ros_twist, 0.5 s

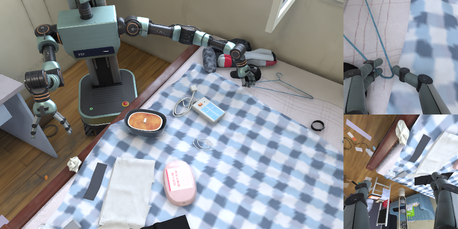R 736 -169 296, 50 0 -87, 0 100 0, 126, tips 0 -75 146, 12 74 147, -12 74 147. L 412 868 41, 40 29 -87, 68 -73 6, 21, tips 0 -9 137, 12 -46 147, -12 -47 146. Camera 1536 213 1309, -62 10 -78, 18 98 -1

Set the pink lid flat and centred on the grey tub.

right_twist: {linear: {x: 0.000, y: 0.000, z: 0.000}, angular: {x: 0.00, y: 0.00, z: 0.00}}
right_gripper: {position: 0.126}
right_thumb: {thumb_x: 0.000, thumb_y: 0.000, thumb_z: 0.000}
right_index: {index_x: 0.000, index_y: 0.000, index_z: 0.000}
right_middle: {middle_x: 0.000, middle_y: 0.000, middle_z: 0.000}
left_twist: {linear: {x: -0.002, y: -0.012, z: -0.002}, angular: {x: 0.00, y: 0.00, z: -0.29}}
left_gripper: {position: 0.020}
left_thumb: {thumb_x: 0.000, thumb_y: 0.000, thumb_z: 0.000}
left_index: {index_x: 0.000, index_y: 0.000, index_z: 0.000}
left_middle: {middle_x: 0.000, middle_y: 0.000, middle_z: 0.000}
